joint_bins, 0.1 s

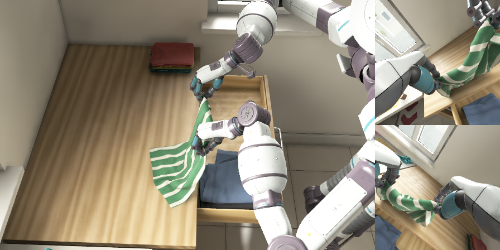R joints 96 64 -79 137 39 -75 69, 604 -177 421, 18 0 -98, 97 14 18, 0, tips 22 53 151, 33 68 154, 5 65 152. L joints 73 37 -66 132 21 -97 70, 604 24 354, 17 0 -99, -98 6 -17, 0, tips 24 -51 152, 30 -69 155, 6 -63 152. Torso joints 496. Base. Camera 682 1061 1618, -1 -67 -74, -100 1 1

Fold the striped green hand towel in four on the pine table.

126 129 127 129 125 129 129 0 128 128 128 128 128 128 128 128 128 126 128 127 128 126 129 129 0 128 128 128 128 128 128 128 128 128 128 128 128 128
